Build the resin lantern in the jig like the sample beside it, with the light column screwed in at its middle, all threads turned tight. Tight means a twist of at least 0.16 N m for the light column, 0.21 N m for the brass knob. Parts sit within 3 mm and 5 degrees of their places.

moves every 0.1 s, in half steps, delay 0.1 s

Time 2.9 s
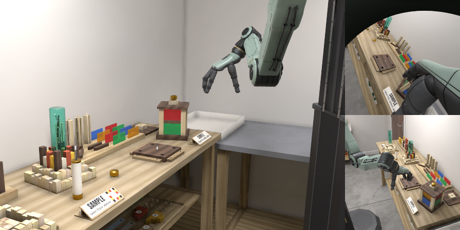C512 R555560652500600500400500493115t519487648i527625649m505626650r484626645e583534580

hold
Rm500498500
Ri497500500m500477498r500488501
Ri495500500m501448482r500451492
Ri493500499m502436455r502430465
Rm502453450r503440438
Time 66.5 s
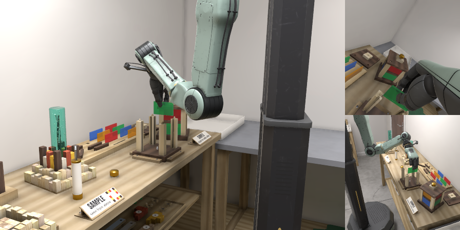C512 R488571627506599513542485589001t519546648i530566650m508566649r487552567e524553528

R500504500504502499500
R500504500
R500506500502502502500
R500508500
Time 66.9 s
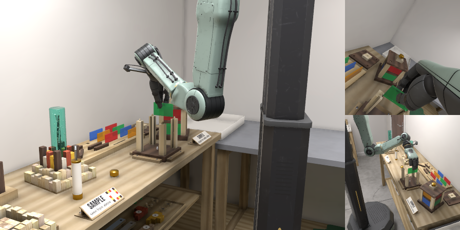C512 R488572627506599515543483589001t519546648i530566650m508566649r487552567e525553527

R500510498
R500510498
R500510500
Ri498490496
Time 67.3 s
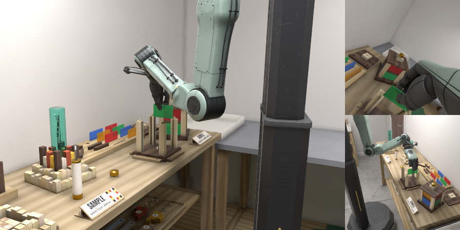C512 R488574627506599516544483588001t519546648i530566650m508566649r487552567e525553526

hold
hold
R500518500
R500536500
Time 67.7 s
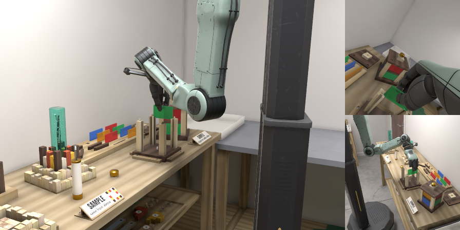C512 R488575627506599516544483588001t519546648i530565650m508566649r487552567e526553526

R500548500
R500550500
R500552500
R500554500
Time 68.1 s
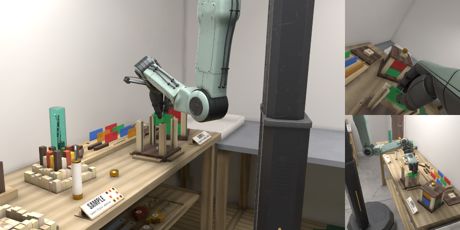C512 R488586627506599516544483588001t519546648i530565650m508566649r487552567e528553523

R500554500
R500552500
R500548500
R500544498
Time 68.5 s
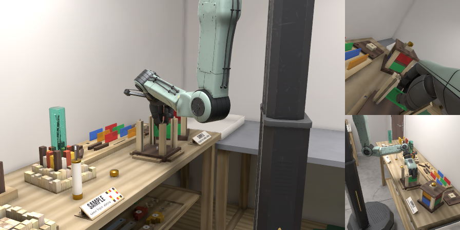C512 R488598627506599516544483588001t519546648i530565650m508566649r487552567e528553522

R500532498
R500520500
R500510500
hold
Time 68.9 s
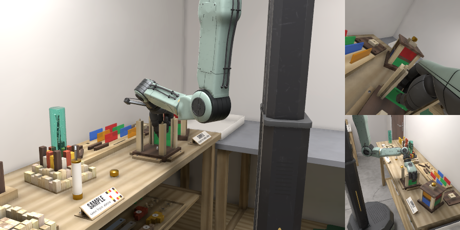C512 R488605627506599516544483588001t519546648i530565650m508566649r487552567e529553522

hold
hold
Rt501513496i499493497m500495498
Rt500504499i500498499m500498499
Rt500499500i500501500m500501500
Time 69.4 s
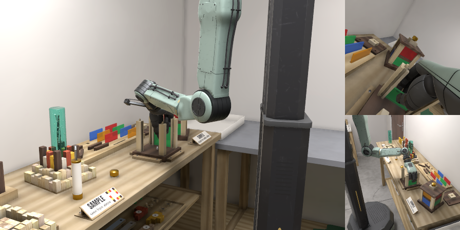C512 R488605627506599516544483588002t519545648i531566650m508566649r487552567e529553522

hold
Ri499501500m500501500
Rt500499500m500501500
Rt500497500i500503500m500503500
Rt500494500i500507500m500505500r500498503
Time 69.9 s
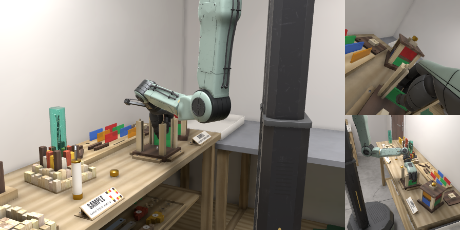C512 R488605627506599516544483588005t519543648i530568650m508568649r487552567e529553522

Rt500495500i501506500r500497507
Rt500498500r500497508
Rr500498508
Rr500499506
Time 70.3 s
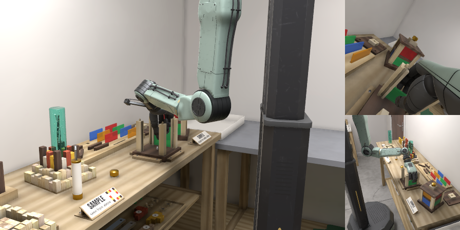C512 R488605627506599516544483588016t519539648i531574650m508573649r487549575e529553522

Rm500501500
hold
hold
R500476500
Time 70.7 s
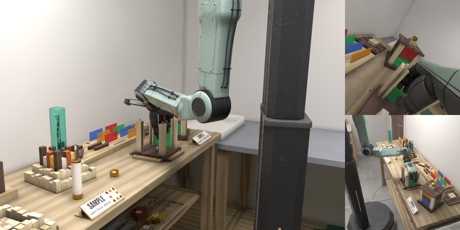C512 R488605627506599516544483588016t519539648i531574650m508574649r487548579e529553522

R500452500
R500440500
R500436500
R500434500
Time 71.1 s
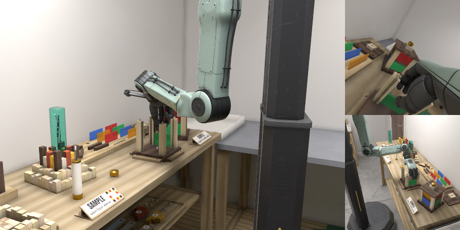C512 R488592627506599516544483588016t519539648i531574650m508574649r487548579e528553523

R500432500
R498428502500492498500
R497426505500484498500
R487428513500476500500
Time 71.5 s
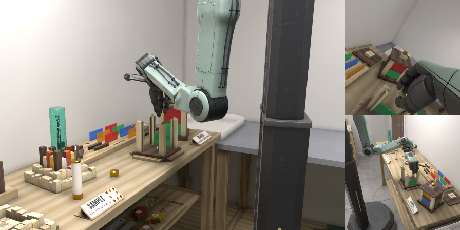C512 R488576628506598516538483591016t519539648i531574650m508574649r487548579e527553525

R474434522500470500500
R459456534500466500500
R448482543500464500500
R447502547500464500500
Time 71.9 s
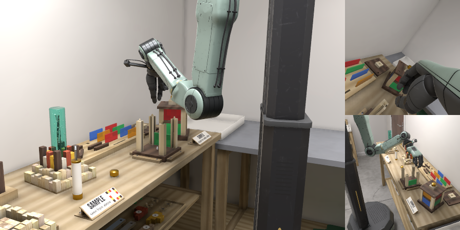C512 R479566635501599517514483598016t519539648i531574650m508574649r487548579e523552531

R449514545500466500500
R450520542500466502500
R450520540502464502500
R452520540502464502500
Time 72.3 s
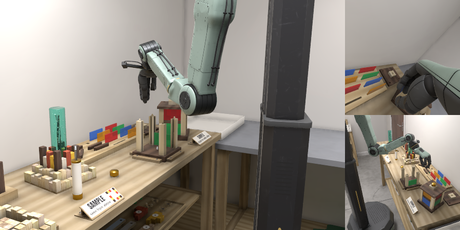C512 R467570644497599517487483598016t519539648i531574650m508574649r487548579e519551538

R452522540500464502500
R452520542500464502500
R454520541500464502500
R454522541500464502500
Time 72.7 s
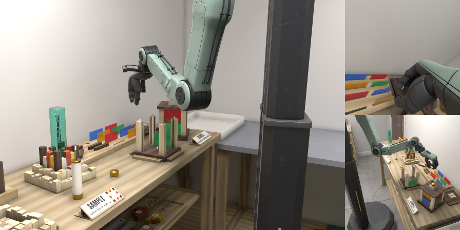C512 R456574654493599515460483590016t519539648i531574650m508574649r487548579e516548547

R452522540500466502500
R452522540500466502500
R452526542500464502500
R452534540500464502500
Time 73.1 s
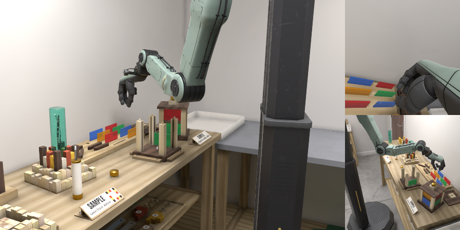C512 R445579663489599513437483576016t519539648i531574650m508574649r487548579e512543560

R455542537500466502500
R464552531500468500500
R472558523500470500500
R481558515500474502500
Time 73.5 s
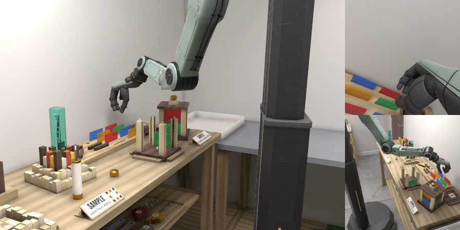C512 R437589670486599510420483557016t519539648i531574650m508574649r487548579e507535573

R490554509500478502500
R495552503500480502500
R497552503500484500500
R498546500500492500500
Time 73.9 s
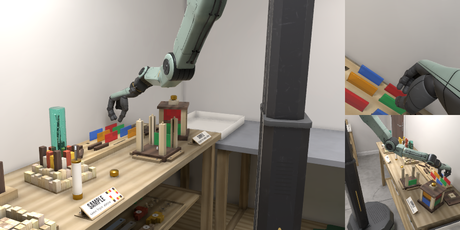C512 R435601671484598507412483544016t519539648i531574650m508574649r487548579e505527582

R500538498
R502534498
R502526498
R500512500
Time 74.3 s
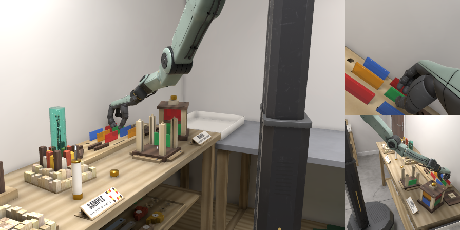C512 R435608671484598507412482543016t519539648i531574650m508574649r487548579e503524585

hold
hold
Ri500499500
Rt500504500i500496500m500497500
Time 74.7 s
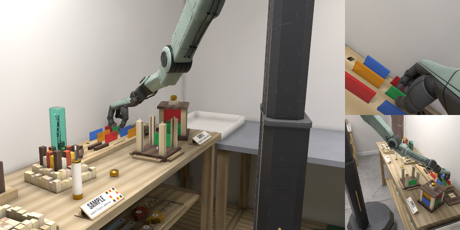C512 R435609671484598507412482543016t519539648i531574650m508574649r487548579e503523586

Ri500495500m500496500
Rt500504500i500495500m500496500
Rt500504500i500495500m500496500
Rt500504500i500495500m500496500
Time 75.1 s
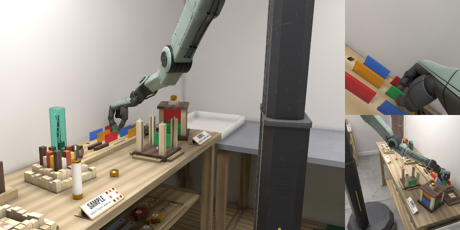C512 R435609671484598507412482543006t519543648i531568650m508569650r487548579e503523586

Rt500504500i500494500m500496500
Rt500499500i500499499m500495500
Rt500502499i499497499m500499500
Rt501510497i498495498m500498498r500501499
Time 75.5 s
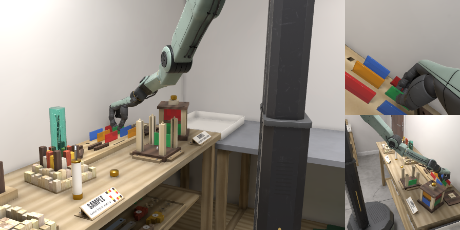C512 R435609671484598507412482543004t519543649i531566650m508566650r487548579e503523586

Rt502518494i498492497m499496497r500500496
Rt502520493i498491496m499493496
Rr500500496
R500486500t502517494i498490497r500500497
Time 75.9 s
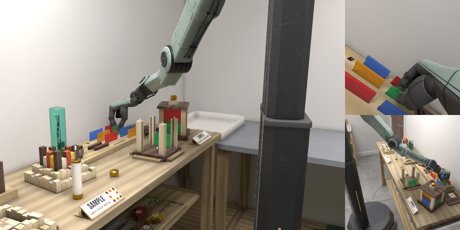C512 R435609671484598507412483544001t519546648i531565650m508566649r487548575e503523586

R500468500r500500497
R500456498500504500500r500501497
R501448496500512500500r500501497
R503446493500516500500
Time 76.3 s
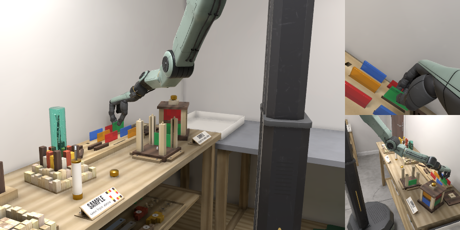C512 R435600671484598508414482547001t519545648i531565650m508566649r487549571e505530579

R505446487500518500500r500501497
R510448481500520500500
R514448478500520498500
R516448472500522498500r500502499
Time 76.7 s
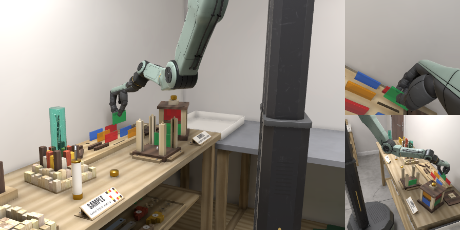C512 R437588667486598511422483560001t519545648i531564650m508566649r487550568e508537569

R522452462500526500500
R528456453500530500500
R532458443498534498500
R537462436498536498500
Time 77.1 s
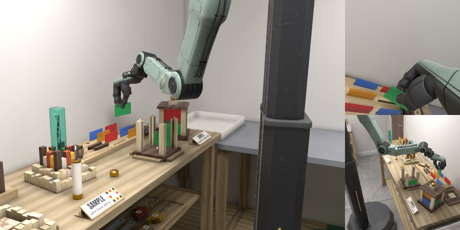C512 R443577657489598513438483576001t519545648i531564650m508566649r487552568e512545555

R539468436500536498500
R537470436498536498500
R535468439498536498500
R535468439497536497500
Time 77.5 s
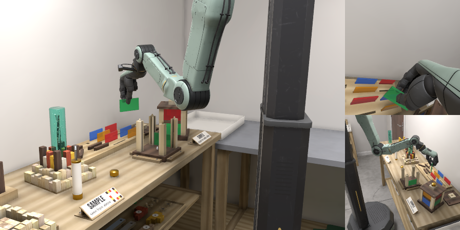C512 R452569643492598516462483591001t519545648i531564650m508566649r487552568e516550542

R535470439497536497500
R535470439498536498500
R537468438498536498500
R537468436497536497500
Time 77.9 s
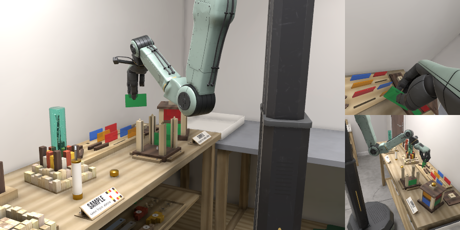C512 R461562629497599516489483598001t519545648i531564650m508566649r487552568e519552533

R537468436497536497500
R539470436498536498500
R540476431496534499500
R540486431495532497500
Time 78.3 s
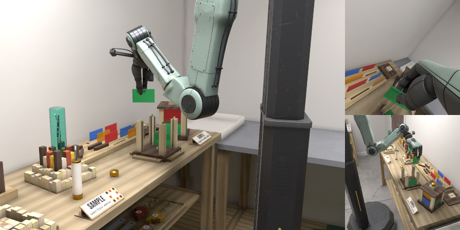C512 R470555615501599516516484597001t519545648i531564650m508566649r487552568e521553528

R534512441497530497500
R525542455497528497500
R515562474495524497500
R508568488496520499500
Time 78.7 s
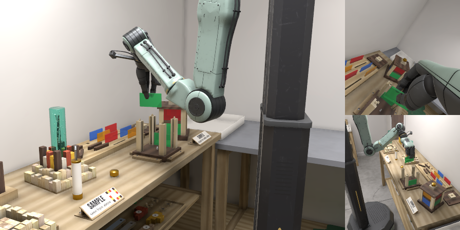C512 R476562604505599514537485592001t519545648i531564650m508566649r487552568e526553523

R501556496498512498500
R500538498
hold
R500504500
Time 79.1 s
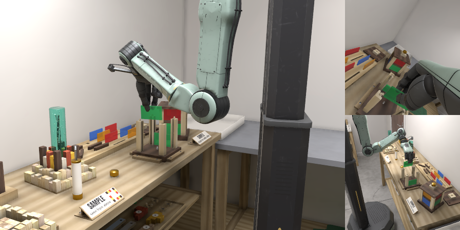C512 R477571604506599513542486590001t519545648i531564650m508566649r487552568e528553521

hold
R500500500
hold
R500500500500502502500
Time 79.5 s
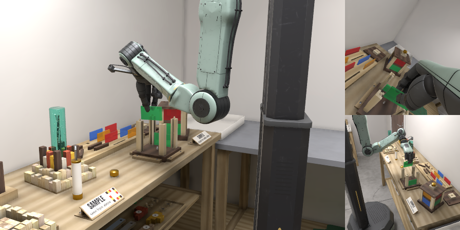C512 R477571604506599513542486590001t519545648i531564650m508566649r487552568e528553521

R500502500
R500502502502504502500
R500502502
R500502500500504502500
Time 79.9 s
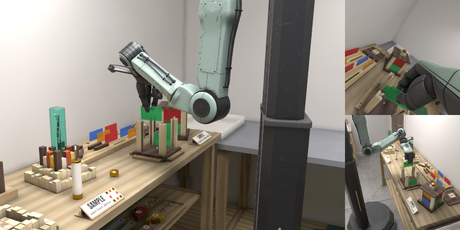C512 R477571604505599514544485589001t519545648i531564650m508566649r487552568e528553521

R500502500500504502500
R500502500
R500502500502502502500
R500502500502504502500
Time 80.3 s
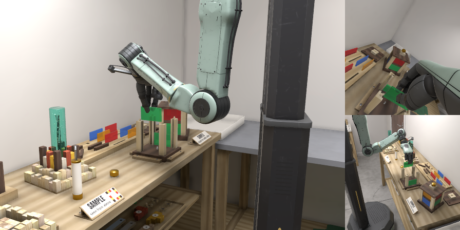C512 R477572604504599515546485587001t519545648i531564650m508566649r487552568e528553521

R500504498500504502500
R500506498
R500510500
R500510500
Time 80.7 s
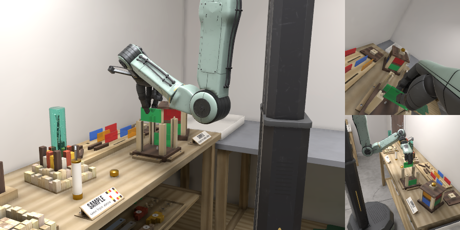C512 R477573604504599515548485586001t519545648i531564650m508566649r487552568e529553521

R500510500
R500506500
hold
hold
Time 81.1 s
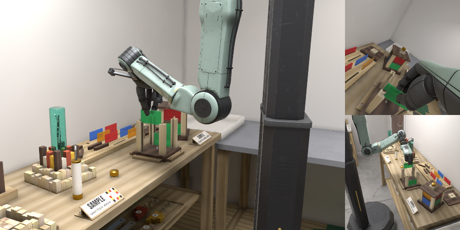C512 R477575604504599515548485586001t519545648i531564650m508566649r487552568e529553520

R500518500
R500538500500502500500
R500546500
R500550500
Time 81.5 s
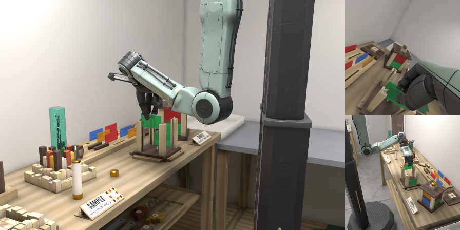C512 R477582604504599514549485586001t519545648i531564650m508566649r487552568e530553519

R500554500
R500552500
R500552500
R500552500
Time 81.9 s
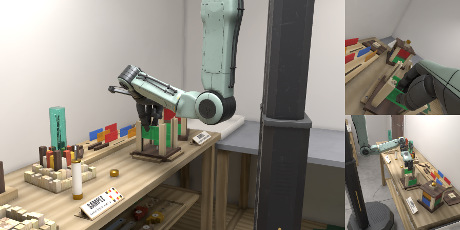C512 R477594604504599514549485586001t519545648i531564650m508566649r487552568e532553518

R500550500
R500544500
R500532500
R502520500
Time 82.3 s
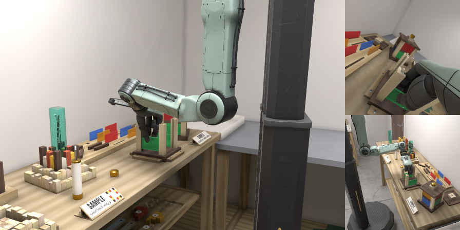C512 R476604604504599515549485586001t519545648i531564650m508566649r487552568e533553518

R502510500
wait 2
Rt502513496i498493497m500495498
Rt501504499i499498499m500498499
Rt500499500i500501500m500501500
hold
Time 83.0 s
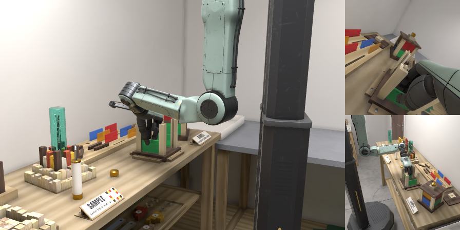C512 R477605604504599515549485586004t519544649i531566651m508567649r487552568e533553517

Ri500501500m500501500
Rt500499500i500501500m500501500
Rt500497500i500503500m500503500
Rt501494500i500507500m500506500r500498503
Rt501495500i500507500r500499506
Rt501498500m500503500r500499506
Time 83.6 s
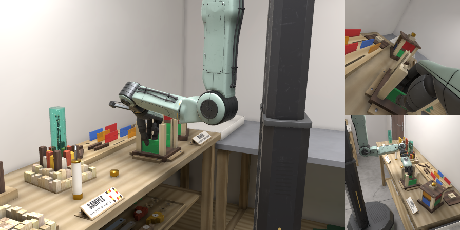C512 R477605604504599515549485586013t519539649i531571650m508572649r487551569e533553517

Rr500499507
Rr500498505
Rr500498505
hold
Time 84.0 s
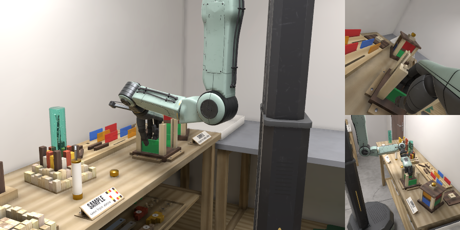C512 R477605604504599515549485586016t520538649i531574651m508574649r487549577e533553517

hold
R500476500
R500452500
R500438500
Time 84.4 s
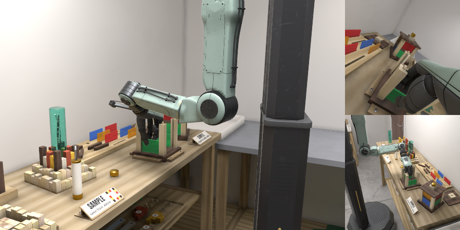C512 R477601604504599515549485586016t520538649i531574651m508574649r487548580e533553517

R500434500
R498432500
R498430500500498498500
R498426502500490498500
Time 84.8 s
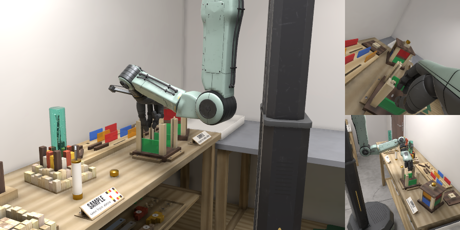C512 R477586604504599515549485586016t520538649i531574651m508574649r487548580e531553519

R497424507500482500500
R492428518502474500500
R483436535502468498500
R475460551500466498500
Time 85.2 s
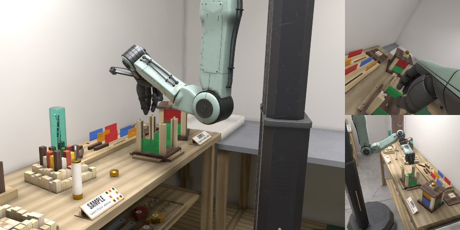C512 R475570607502599516534485593016t520538649i531574651m508574649r487548580e529553521

R469486562500464500500
R468504565502464500500
R469516560502464500500
R470518558502464502500
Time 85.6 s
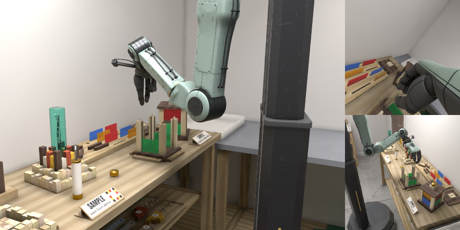C512 R468567621499599515507485599016t520539649i531574651m508574649r487548580e524553527

R472520558502464502500
R472520558502464502500
R472522556502464500500
R472522556502464500500
